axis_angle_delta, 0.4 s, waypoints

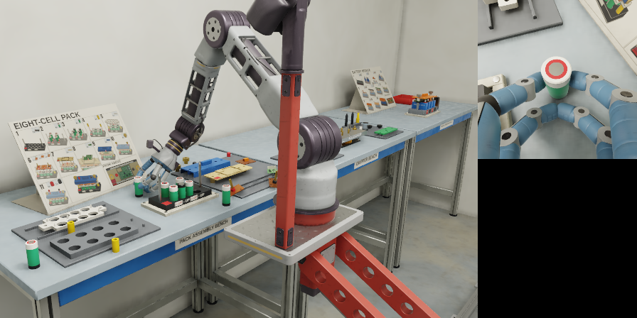R 823 115 894, 18 68 -71, 97 -26 -1, 19, tips 18 -17 146, 18 18 146, -18 5 141, -18 -5 141. Base. Camera -374 989 1430, 64 -72 -29, -74 -67 1

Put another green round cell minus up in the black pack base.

position: -0.1 -0.6 2.0; rotation: -0.89 0.46 -0.06 16.2; gripper: 0.4; thumb: 0.0 2.8 -1.5; index: 0.0 -4.1 -2.4; middle: 0.0 -2.6 -1.7; ring: 0.0 2.6 -1.6
